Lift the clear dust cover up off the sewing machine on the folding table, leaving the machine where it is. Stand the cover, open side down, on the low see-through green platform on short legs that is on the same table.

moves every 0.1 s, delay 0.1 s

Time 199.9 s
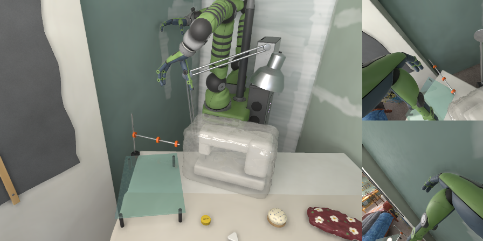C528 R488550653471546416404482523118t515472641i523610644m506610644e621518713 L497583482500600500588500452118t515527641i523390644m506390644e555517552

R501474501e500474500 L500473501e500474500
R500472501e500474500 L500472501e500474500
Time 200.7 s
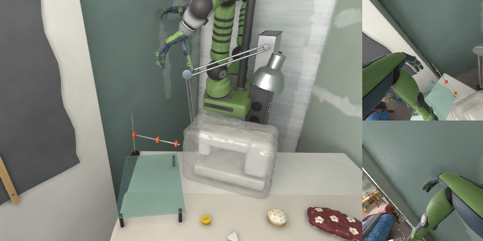C528 R488532653471546416404482523118t515472641i523610644m506610644e621499713 L497565482500600500588500452118t515527641i523390644m506390644e555498552

R501474501e500474500 L500473501e500474500
R501474501e500474500 L500474501e500474500
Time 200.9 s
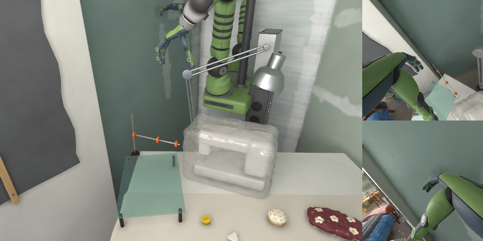C528 R488527653471547416404482523118t515472641i523610644m506610644e621495713 L497560482500600500588500452118t515527641i523390644m506390644e555494552

R501477501e499474500 L501477501e499474500
R500483501e499477500 L501483501e499477500
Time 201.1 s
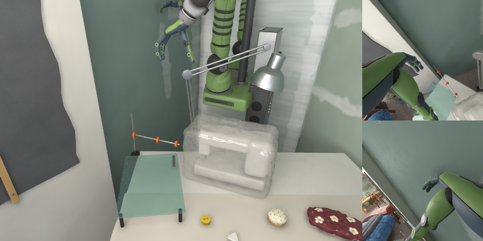C528 R488523653471546416404482523118t515472641i523610644m506610644e621490713 L497555482500600500588500452118t515527641i523390644m506390644e555489552

R500489501e499484500 L501489501e499484500
hold
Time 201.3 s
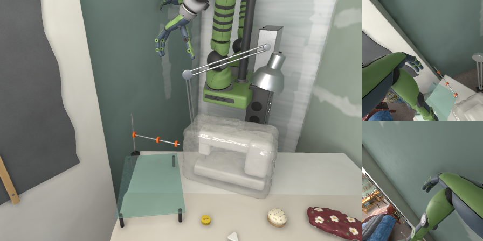C528 R488519653471547416404482523118t515472641i523610644m506610644e620486713 L497552482500600500588500452118t515527641i523390644m506390644e554485552

hold
R501499501
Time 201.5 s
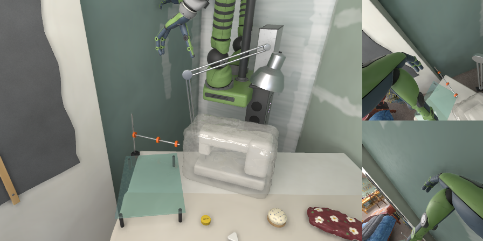C528 R488518653471547416404482523118t515472641i523610644m506610644e620484713 L497551482500600500588500452118t515527641i523390644m506390644e554483552

hold
hold
R501502497500499499500 L503500500501497499500
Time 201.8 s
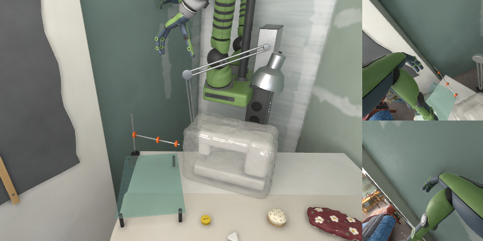C528 R488518653471547416404482523118t515472641i523610644m506610644e620484713 L497551482500600500588500452118t515527641i523390644m506390644e554483552

R500505494500498497500 L505502499502494499500
R500508490500497496500 L508504499504491498500
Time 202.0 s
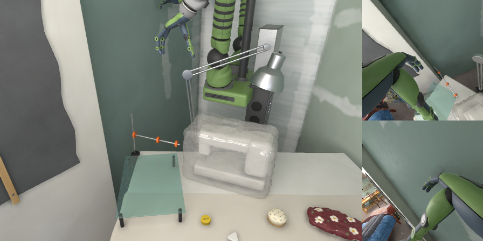C528 R488519652472547416404483522118t515472641i523610644m506610644e620484713 L498551482501600501589500454118t515527641i523390644m506390644e554483552

R500509488500497495500 L509506498505490498500
R500511484500496494500 L511507498505487497500
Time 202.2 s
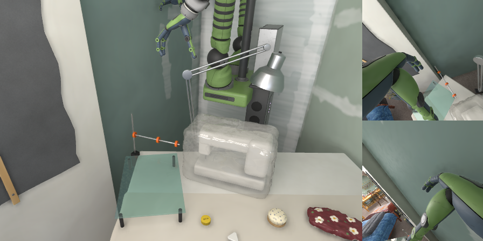C528 R488520650475547416403485521118t515472641i523610644m506610644e618484713 L499552482502600504591500459118t515527641i523390644m506390644e554483552

R499514481500495492500 L513509497506484496500
R498517478500494491500 L516510497507482495500
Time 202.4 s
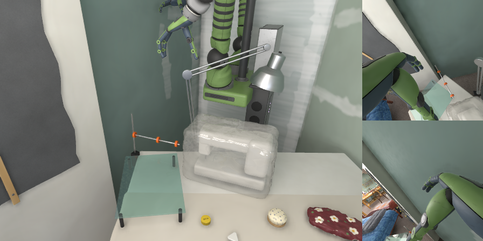C528 R488522647479548415402489518118t515472641i523610644m506610644e616483712 L501554482503600507594499466118t515527641i523390644m506390644e554483552

R498519477500494490500 L517511497507481495500
R498519476500494491500 L518511496507480495500
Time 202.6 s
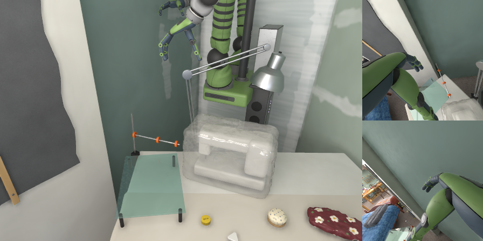C528 R488526643485549414401495515118t515472641i523610644m506610644e613483712 L504556481505599512597498477118t515527641i523390644m506390644e554483553

R498519475499494491500 L519511496507480495500
R498520475499494491500 L520512496507479495500
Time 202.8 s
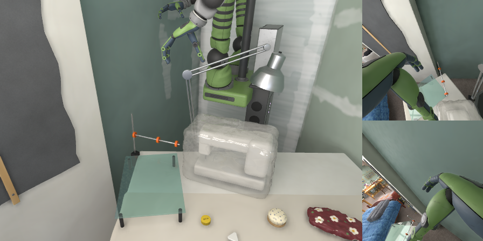C528 R487529639491550414401500511118t515472641i523610644m506610644e608483712 L507558481507598517599495489118t515527641i523390644m506390644e554483553

R498521474500494490500 L520512496506480495500
R498521474500494491500 L520512497506480495500
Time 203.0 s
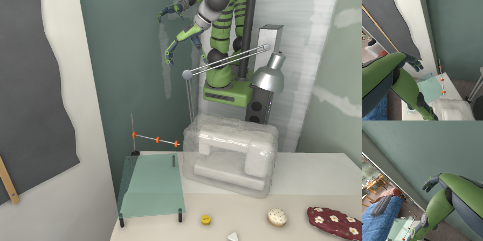C528 R487533634497550413400506507118t515472641i523610644m506610644e604483711 L510560480507597522600492501118t515527641i523390644m506390644e553482553

R497522474500494491500 L521512496505480495500
R497522474500494491500 L522512496505479495500
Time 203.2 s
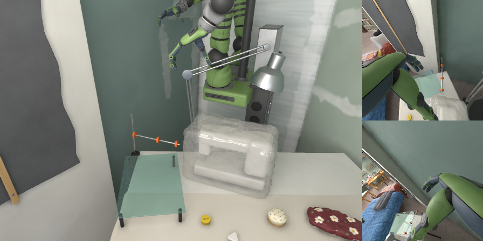C528 R487537629503550413401512504118t515472641i523610644m506610644e599483710 L513562480507596527599489513118t515527641i523390644m506390644e553482554

R497522473500493491500 L523513496505479495500
R497522473500493491500 L523513496505479495500
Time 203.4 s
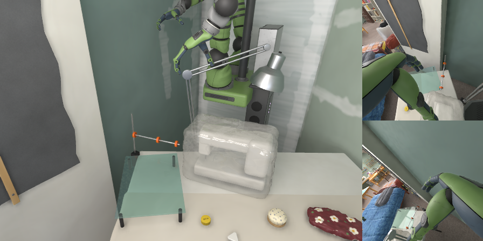C528 R487541624509550414402518500118t515472641i523610644m506610644e593483708 L517565479506595530596485525118t515527641i523390644m506390644e553482554

R497523473499494491500 L524513496505480495500
R497524472499494491500 L524513495504480495500
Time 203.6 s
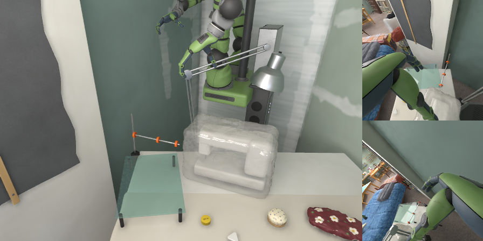C528 R486545619516549414403523495118t515472641i523610644m506610644e587484706 L521567478505594534591482537118t515527641i523390644m506390644e553482555

R497525472500494491500 L525513496504479494500
R497525471500494491500 L525514496503479494500
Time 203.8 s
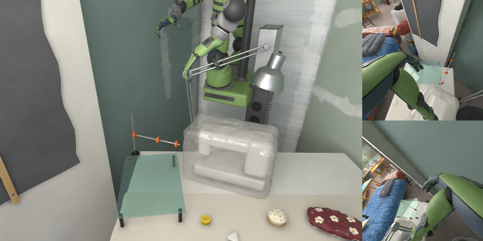C528 R486549614521547415405529492118t515472641i523610644m506610644e581485704 L525569477504593538585478547118t515527641i523390644m506390644e553482555

R497525471500494491500 L526514496503479494500
R497525470500494492500 L527514496503479495500
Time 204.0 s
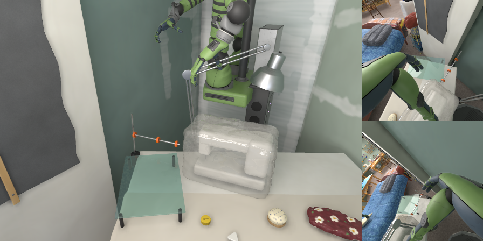C528 R485554609527546416407534488118t515472641i523610644m506610644e575487702 L529572477502592540577473557118t515527641i523390644m506390644e552482555

R497526470500494492500e467512479 L528514496503479495500
R497527469500494492500e467514477 L528514496502479495500
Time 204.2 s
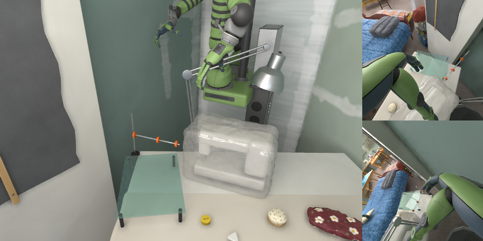C528 R485558604533545417409539485118t515472641i523610644m506610644e569489699 L534575476499591542568470566118t515527641i523390644m506390644e552482555

R497527469499494492500e466516477 L528515495502479495500
R497527469499494492500 L529515495502479495500
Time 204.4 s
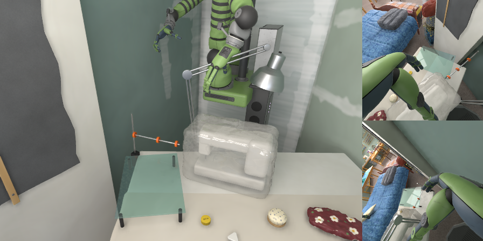C528 R484563598539543418412543481118t515472641i523610644m506610644e563491695 L538577475497590543558467574118t515527641i523390644m506390644e551482555

R497528469500493492500 L529516496502479495500
R497529468500493492500 L530516496501479494500
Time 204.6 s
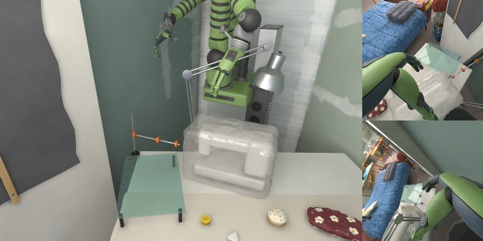C528 R484568593544540420415548477118t515472641i523610644m506610644e557494691 L543580474494590544547464580118t515527641i523390644m506390644e550482554

R498529467500494492500 L531516496501479494500
R499529466500494492500 L531517495501479495500
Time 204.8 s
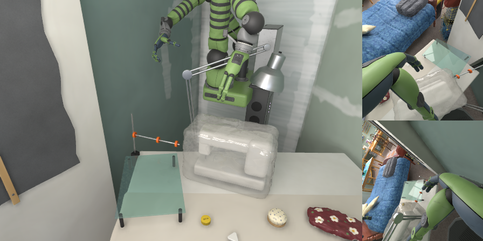C528 R484573587550538422419552474118t515472641i523610644m506610644e551498686 L548583473491590544535462586118t515527641i523390644m506390644e549482554

R499530465500494492500 L532517495500479496500
R499531464500494493500 L532518496500479496500
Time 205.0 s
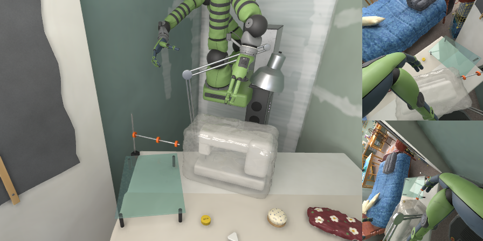C528 R483578581554535424422556471118t515472641i523610644m506610644e546502682 L553586472488590543523460589118t515527641i523390644m506390644e548483552

R499531464500494493500 L533518496499479495500
R500531464500494493500 L533519496499479496500
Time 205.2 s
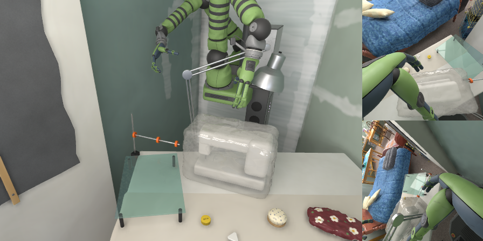C528 R483584574559533426426559468118t515472641i523610644m506610644e540507677 L558590471485590541510460591118t515527641i523390644m506390644e546484550

R501531464500494493500 L534519496499478496500
R502532463500494493500 L534521497499478497500
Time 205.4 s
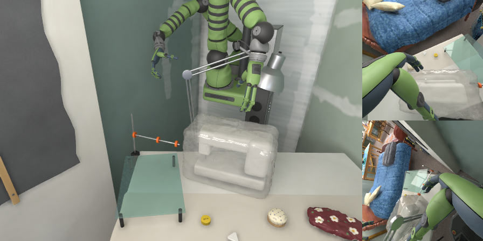C528 R483589568563530429430563465118t515472641i523610644m506610644e536513671 L564593470482591538497461592118t515527641i523390644m506390644e545484548

R503532462500494494500 L535521497498478497500
R504532461501494494500 L535522498498479497500
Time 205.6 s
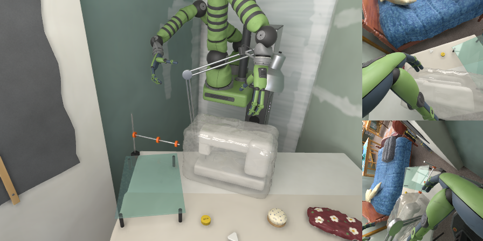C528 R483595562567528431435566463118t515472641i523610644m506610644e531519666 L570597469478591535484461591118t515527641i523390644m506390644e543486545

R506532461501495494500 L535523498497479498500
R507532461501495494500 L535524498497479499500
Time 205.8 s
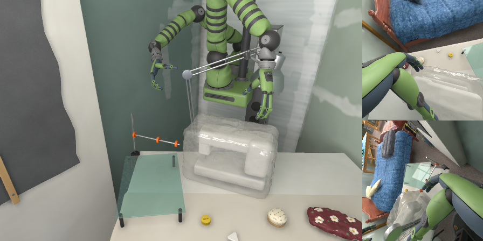C528 R484600555571525434439568460118t515472641i523610644m506610644e528526659 L575601468475592531471462588118t515527641i523390644m506390644e541487541

R509533460500495495500 L535525499497478500500
R511532460501494495500 L534526500497478501500e494519468
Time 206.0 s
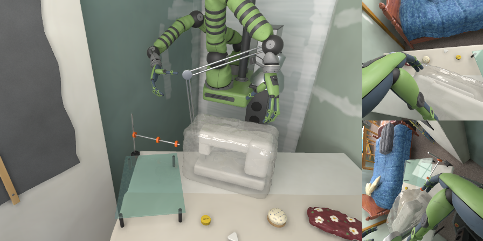C528 R485606548574523437443571459118t515472641i523610644m506610644e526534653 L581605467472592526460464584118t515527641i523390644m506390644e539490536

R514532459501494496500 L533528500496478502500
R517531459501495496500 L533529501496479503500
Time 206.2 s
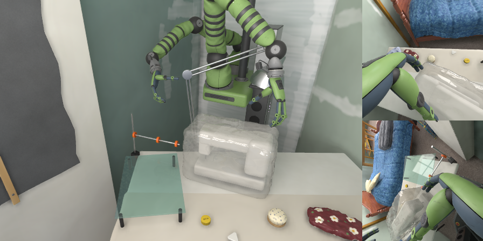C528 R487612540577521440446573457118t515472641i523610644m506610644e525542646 L587610467468593520449465579118t515527641i523390644m506390644e537494530

R519530459501496496500 L532531502496479504500
R523529460502496497500 L531532504496480505500
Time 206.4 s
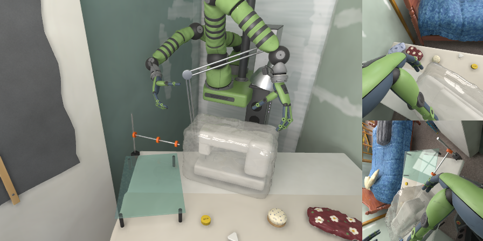C528 R490617533579520442450574456118t515472641i523610644m506610644e525550639 L592616466464592514440466572118t515527641i523390644m506390644e537497525

R526527460502496497500 L528533505495480507500
R529524462502496498500 L525533507496482508500
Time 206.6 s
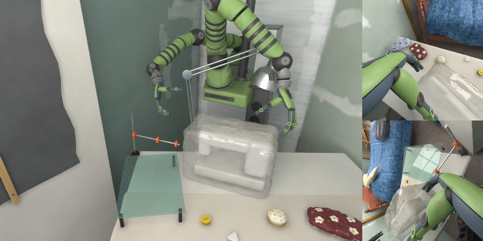C528 R494623526581519445452576456118t515472641i523610644m506610644e526558633 L597621467460591507432465565118t515527641i523390644m506390644e538502518

R530521466502497499500 L521531507496483508500
R528516472502497500500 L517528508497486508500
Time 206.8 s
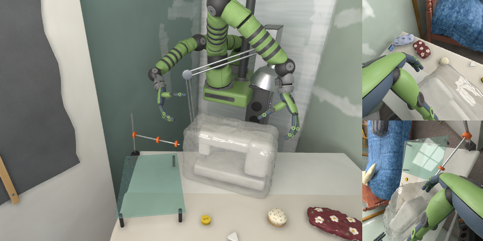C528 R499627519583518447455577455118t515472641i523610644m506610644e529565627 L601627467455589500427463558118t515527641i523390644m506390644e541507512

R525512478 L513523507497489507500e510526476
R521508484501499500500 L508518506498492506500e506524479
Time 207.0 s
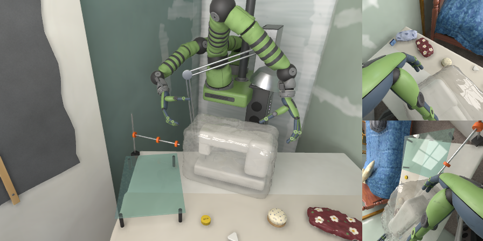C528 R504630514584519449455578456118t515472641i523610644m506610644e531569623 L604632468451587494424461552118t515527641i523390644m506390644e543512507

R515505489 L505513505499495504500e501520483
R510503494 L502507503499497503500e500512490
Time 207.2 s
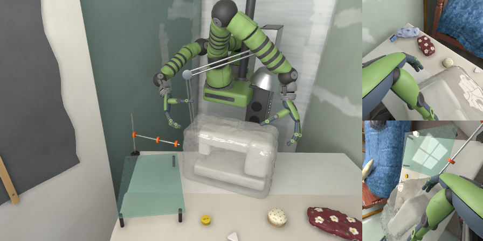C528 R508631511584519450456578456118t515472641i523610644m506610644e533570620 L605635469448585491424459549118t515527641i523390644m506390644e545516503

hold
hold
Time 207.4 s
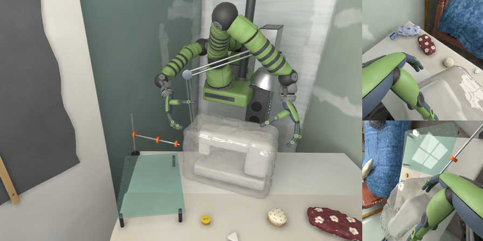C528 R509632510584519450456578456118t515472641i523610644m506610644e534570619 L605637469447584489424457548118t515527641i523390644m506390644e545519500

hold
hold
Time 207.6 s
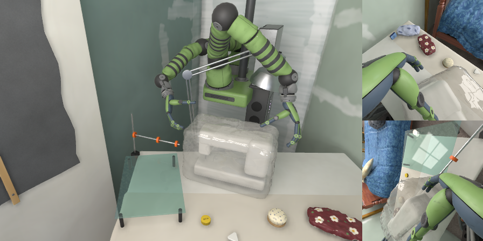C528 R509632510584519450456578456118t515472641i523610644m506610644e534570619 L605637469447584489423457548118t515527641i523390644m506390644e545519500

hold
hold
R500498502 L501499502
R501498503 L501498502
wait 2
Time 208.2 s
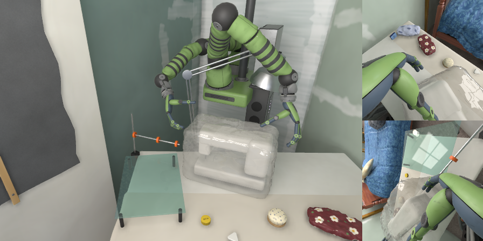C528 R509632510584519450456578456118t515472641i523610644m506610644e534570619 L606637469447584489423457548118t515527641i523390644m506390644e545519500

hold
hold
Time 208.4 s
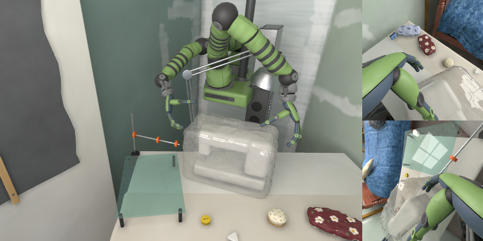C528 R510632510584519449456578456118t515472641i523610644m506610644e534569619 L606636469447584489423457548118t515527641i523390644m506390644e545519500

R506497497 L493498501
R511496492 L487496502
R516494488500499500500 L482495502
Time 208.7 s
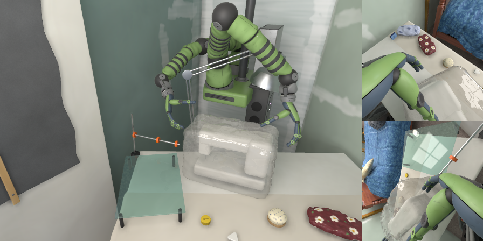C528 R510632510584519449456578456118t515472641i523610644m506610644e534569619 L605636469447584489423457548118t515527641i523390644m506390644e545519501

R516495488 L481495502
R515496491 L483496503
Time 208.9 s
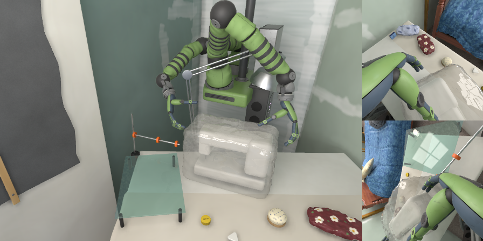C528 R512631508584519450456578456118t515472641i523610644m506610644e535568618 L602636469447584489423458548118t515527641i523390644m506390644e543517502

R512498494 L487497504
R510498497 L490499505
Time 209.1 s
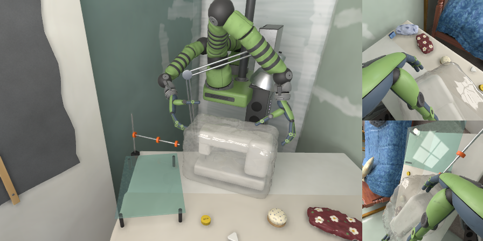C528 R515630506585519450456578456118t515472641i523610644m506610644e536568617 L599635469447584489423458548118t515527641i523390644m506390644e541515504

R509498498 L493498504
R506493499 L495493502
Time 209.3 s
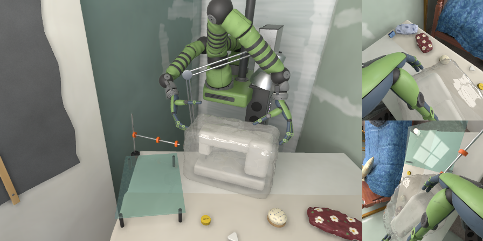C528 R517630505584519450456578456118t515472641i523610644m506611644e537567616 L597635470447584489423458548118t515527641i523390644m506389644e540514505

R505487500 L497487502
R504477501m500497501 L498478502i500503501m500504501
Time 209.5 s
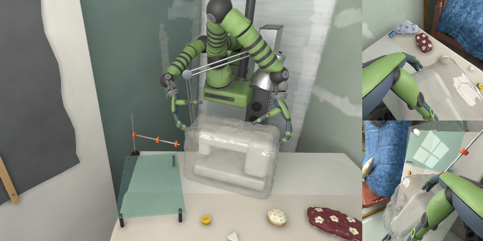C528 R517630504584520450455578456118t515472641i523611644m506613643e537565616 L596634470447584489423458548118t515527641i523387643m506387643e540513506

R504469501m500496501e505482499 L499470502i500505501
R503461501m500495501e507479499 L499462502m500505501
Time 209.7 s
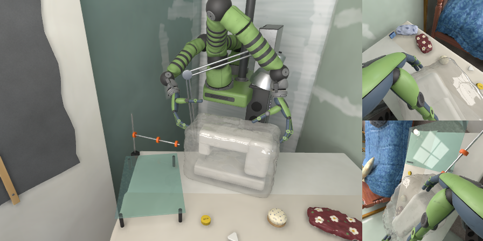C528 R517627504584520450455578456118t515472641i523611644m506613643e537563617 L596631470447584489423458548118t515528641i523386643m506386643e540510509

R503457500i500498500 L498457501i500506502m500506501
R503457500m500494501 L498458501
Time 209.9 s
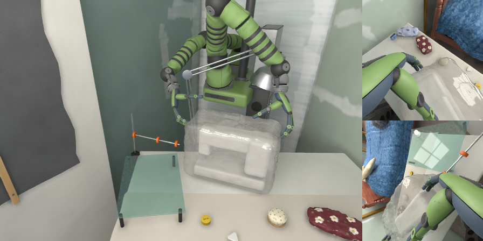C528 R517619504584521450455578457118t515472641i523611644m506613643e539556617 L596623471447584489423458548118t515528641i523387643m506387644e539503517

R504462501 L498462501i500506501m500506500
R504470500m500494502 L499471501i500506501m500506500
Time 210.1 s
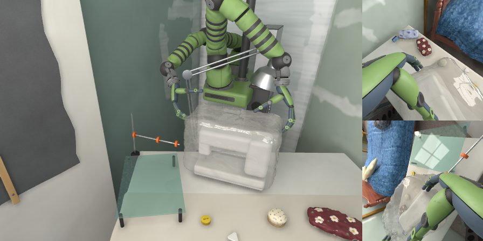C528 R517613504584521449455578457118t515472641i523611643m506613643e539554617 L596617470447584489423458548118t515528641i523387644m506387644e539500520

R505478500i500499501m500494502 L499478501i500506501m500506500
R505487500 L498488502m500506501
